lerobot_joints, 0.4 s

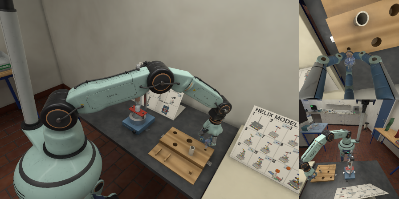R joints 36 61 56 5 56 -87, 519 -391 817, 0 0 -100, 66 75 0, 21, tips 0 -17 146, 17 10 146, -17 10 146. Torso joints 277. Base. Camera -209 -571 1551, 63 52 -58, 67 -74 5
{"j1.pos": 35.6, "j2.pos": 61.3, "j3.pos": 56.0, "j4.pos": 5.5, "j5.pos": 56.3, "j6.pos": -87.0, "grip.pos": 15, "thumb_x.pos": 0.0, "thumb_y.pos": -17.4, "thumb_z.pos": 146.2, "index_x.pos": 16.6, "index_y.pos": 9.8, "index_z.pos": 146.0, "middle_x.pos": -16.7, "middle_y.pos": 9.7, "middle_z.pos": 146.1, "t1.pos": 276.6, "forward.pos": 0.0, "left.pos": 0.0, "turn_left.pos": 0.0}

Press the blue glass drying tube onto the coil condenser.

{"j1.pos": 33.3, "j2.pos": 51.5, "j3.pos": 68.9, "j4.pos": 5.4, "j5.pos": 53.0, "j6.pos": -84.9, "grip.pos": 4, "thumb_x.pos": 0.0, "thumb_y.pos": 5.5, "thumb_z.pos": 133.2, "index_x.pos": -9.3, "index_y.pos": -5.9, "index_z.pos": 127.4, "middle_x.pos": 11.8, "middle_y.pos": -6.8, "middle_z.pos": 126.2, "t1.pos": 276.6, "forward.pos": -0.1, "left.pos": 0.2, "turn_left.pos": 0.0}
